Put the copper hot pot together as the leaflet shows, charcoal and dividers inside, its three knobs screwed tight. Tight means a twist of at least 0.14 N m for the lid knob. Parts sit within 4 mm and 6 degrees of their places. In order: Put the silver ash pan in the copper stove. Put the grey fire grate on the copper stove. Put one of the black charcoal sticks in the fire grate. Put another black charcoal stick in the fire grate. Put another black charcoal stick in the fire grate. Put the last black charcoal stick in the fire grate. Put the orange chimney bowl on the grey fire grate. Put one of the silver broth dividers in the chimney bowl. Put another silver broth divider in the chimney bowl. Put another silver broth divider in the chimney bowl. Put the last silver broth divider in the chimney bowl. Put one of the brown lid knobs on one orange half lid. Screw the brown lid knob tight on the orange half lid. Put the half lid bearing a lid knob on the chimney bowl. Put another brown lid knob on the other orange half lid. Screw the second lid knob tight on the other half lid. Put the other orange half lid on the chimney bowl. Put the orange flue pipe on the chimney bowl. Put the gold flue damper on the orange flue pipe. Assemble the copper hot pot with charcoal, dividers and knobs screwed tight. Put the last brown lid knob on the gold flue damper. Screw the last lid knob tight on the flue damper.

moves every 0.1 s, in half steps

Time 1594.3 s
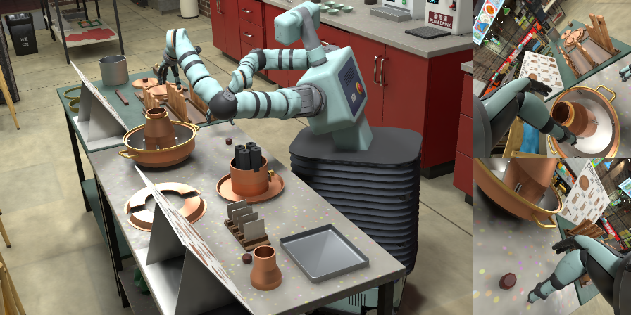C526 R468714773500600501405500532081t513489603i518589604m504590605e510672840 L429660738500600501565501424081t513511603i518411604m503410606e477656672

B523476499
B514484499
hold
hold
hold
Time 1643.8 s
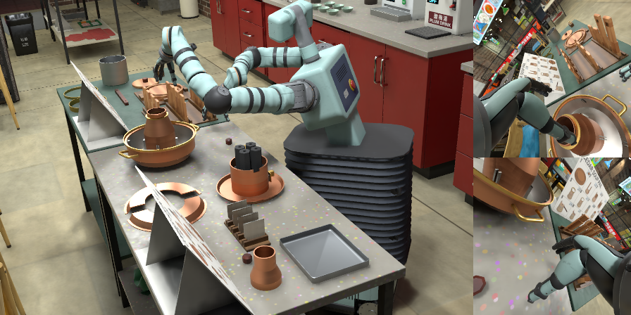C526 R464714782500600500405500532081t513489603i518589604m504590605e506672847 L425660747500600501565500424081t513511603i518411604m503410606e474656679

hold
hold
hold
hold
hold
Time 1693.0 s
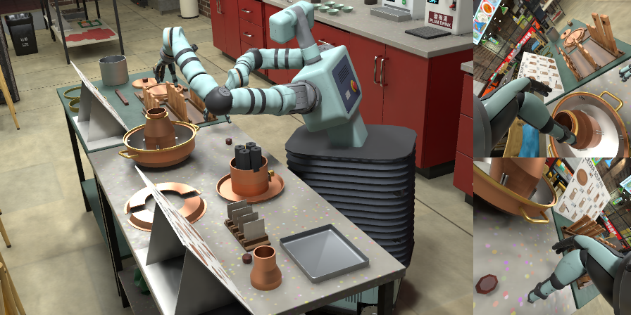C526 R466715777500600499405501532081t513489603i518589604m504590605e509672840 L427661742501600500564500423081t513511603i518411604m503410606e477656672

B482519500
B492509500
hold
hold
hold
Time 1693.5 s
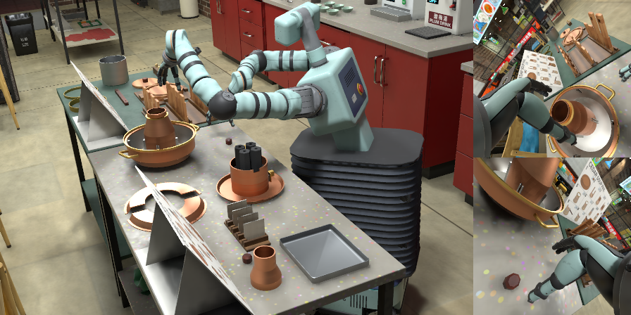C526 R468715771500600499405501533081t513489603i518589604m504590605e512673835 L429661736501600500564499423081t513511603i518411604m503410606e478656666

hold
hold
hold
hold
hold
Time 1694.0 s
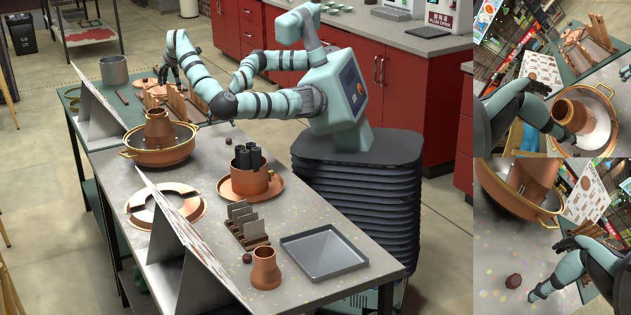C526 R469714769500600500405500532081t513489603i518589604m504590605e512672834 L430660734501600501564500423081t513511603i518411604m503410606e479656666

hold
hold
hold
hold
B504496500
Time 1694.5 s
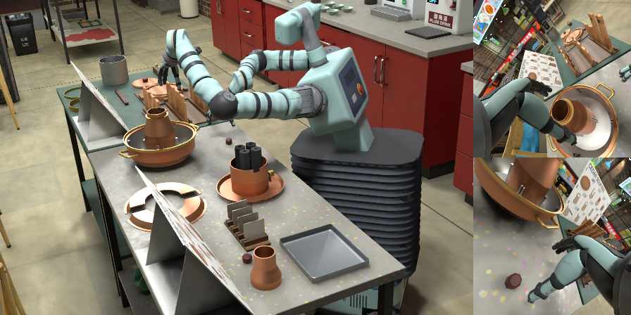C526 R469714769500600500405500532081t513489603i518589604m504590605e512672834 L430660734501600501564500423081t513511603i518411604m503410606e479656666

B513488501
B523479502
B526475502
B521480502
B511490501
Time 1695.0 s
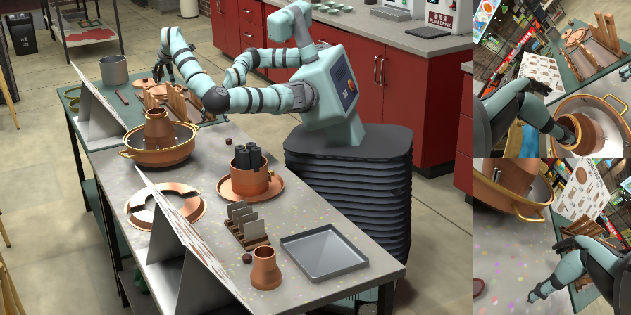C526 R462715784501600499405501532081t513489603i518589604m504590605e505673847 L423661749501600500565499424081t513511603i518411604m503410606e473656679

hold
hold
hold
hold
hold
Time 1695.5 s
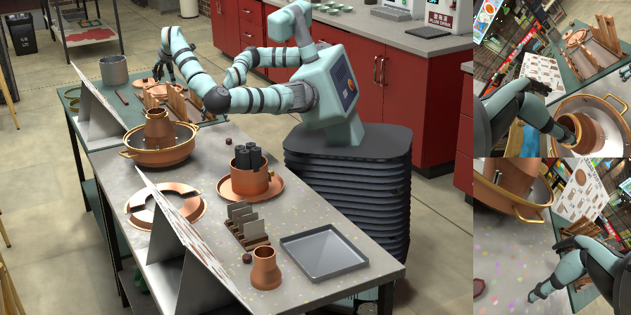C526 R463714782500600500405500532081t513489603i518589604m504590605e505672847 L424660747501600501565500424081t513511603i518411604m503410606e473656679

hold
hold
hold
hold
hold
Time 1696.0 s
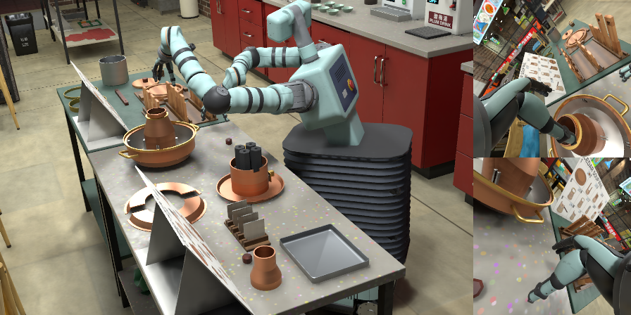C526 R463714782500600500405500532081t513489603i518589604m504590605e505672847 L424660747500600501565500424081t513511603i518411604m503410606e473656679

hold
hold
hold
hold
hold
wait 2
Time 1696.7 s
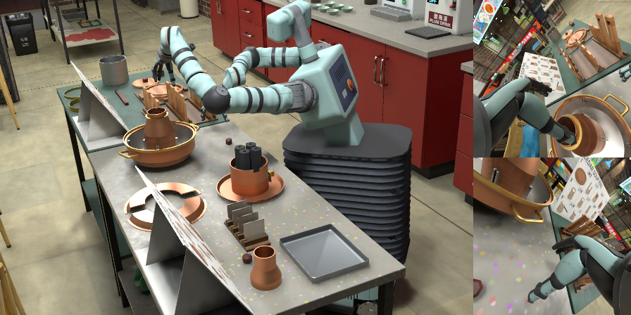C526 R463714782500600500405500532081t513489603i518589604m504590605e505672847 L424660747501600501565500424081t513511603i518411604m503410606e473656679

hold
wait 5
B495504500
B486513499
B477521497
B474524497
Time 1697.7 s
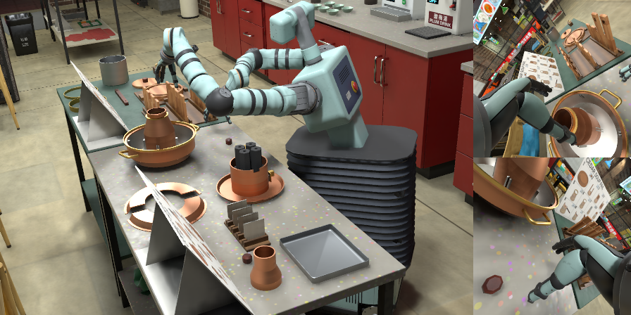C526 R466715777500600499405500532081t513489603i518589604m504590605e508672841 L426660742501600500564500424081t513511603i518411604m503410606e477656672

B479519499
B490509500
hold
hold
hold
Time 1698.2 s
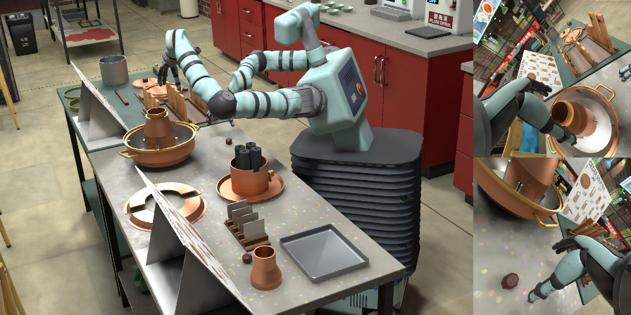C526 R468715771500600499405501533081t513489603i518589604m504590605e512673835 L429661736501600500564499423081t513511603i518411604m503410606e479656667

hold
hold
hold
hold
hold
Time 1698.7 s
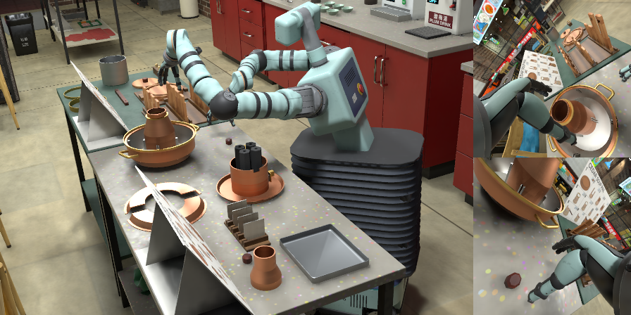C526 R469714770500600500405500532081t513489603i518589604m504590605e512672834 L430660735501600500564500423081t513511603i518411604m503410606e479656666

hold
hold
hold
hold
hold
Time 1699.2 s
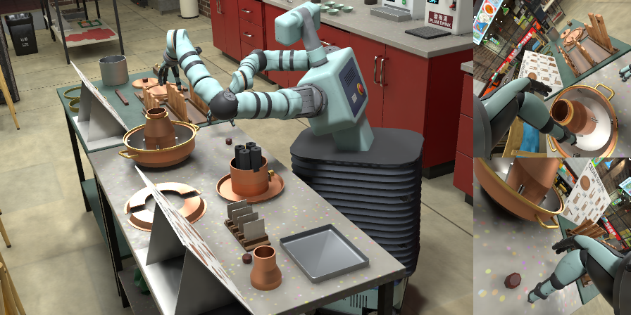C526 R469714770500600500405500532081t513489603i518589604m504590605e512672834 L430660735501600501564500423081t513511603i518411604m503410606e479656666

B504496500
B512487500
B521478500
B524475500
B519480500
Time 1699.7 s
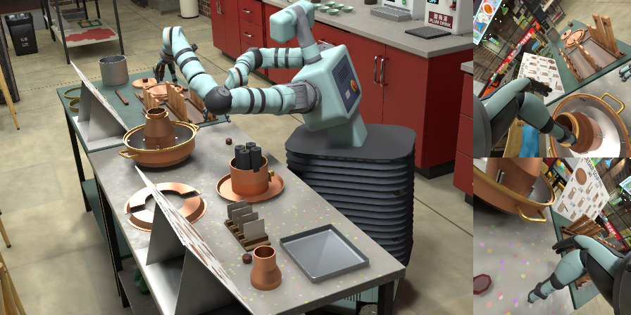C526 R465715781500600500405500532081t513489603i518589604m504590605e508673845 L426661746501600500564500423081t513511603i518411604m503410606e475656677

B509490500
hold
hold
hold
hold
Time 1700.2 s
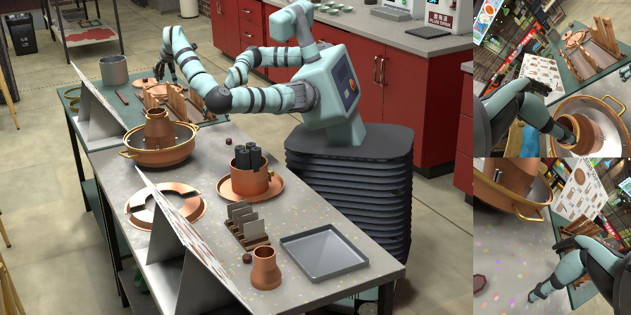C526 R465714782500600500405500532081t513489603i518589604m504590605e507672848 L425660747500600501564501424081t513511603i518411604m503410606e474656679

hold
hold
hold
hold
hold
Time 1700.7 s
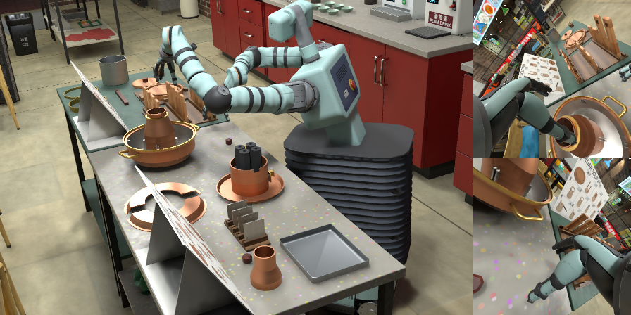C526 R464714783500600500405500532081t513489603i518589604m504590605e507672848 L425660748500600501564500423081t513511603i518411604m503410606e474656680

hold
hold
hold
hold
hold
hold
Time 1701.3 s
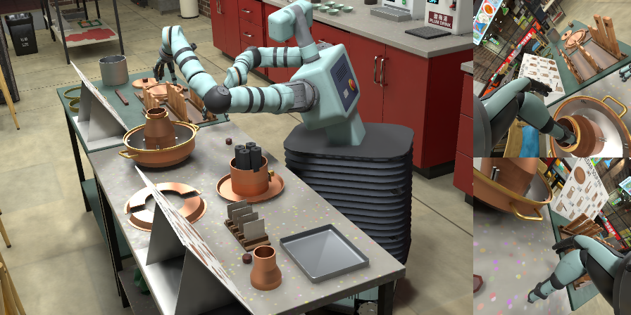C526 R464714783500600500405500532081t513489603i518589604m504590605e507672848 L425660748501600501564500423081t513511603i518411604m503410606e474656680

hold
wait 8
B499501500
B493506500
B483515499
B476522499
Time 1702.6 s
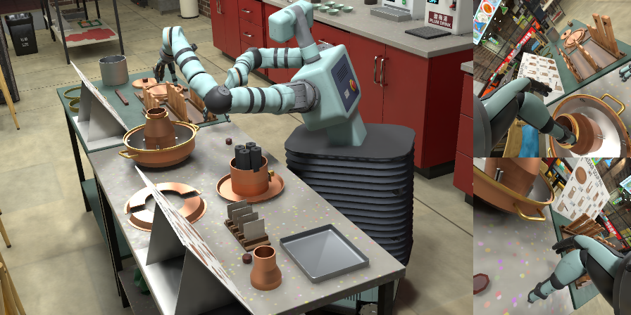C526 R466715780500600499405501533081t513489603i518589604m504590605e509672844 L426661746501600500564499423081t513511603i518411604m503410606e476656675

B476523499
B484515500
hold
hold
hold
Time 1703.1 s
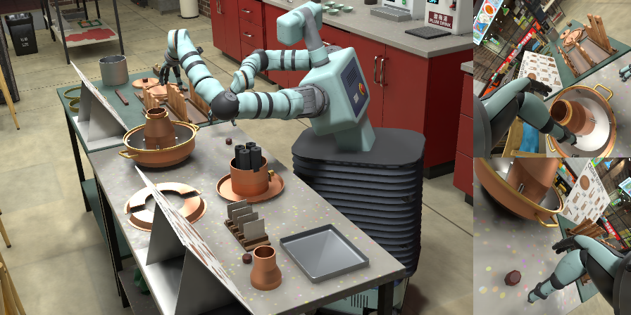C526 R470715771500600500405500533081t513489603i518589604m504590605e513673836 L430661736501600500564500423081t513511603i518411604m503410606e479656668

hold
hold
hold
hold
hold
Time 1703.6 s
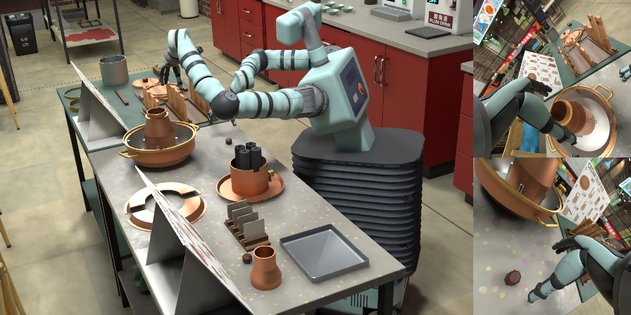C526 R470714770500600500405500533081t513489603i518589604m504590605e513672835 L431660735500600501564500423081t513511603i518411604m503410606e480656667

hold
hold
hold
hold
hold
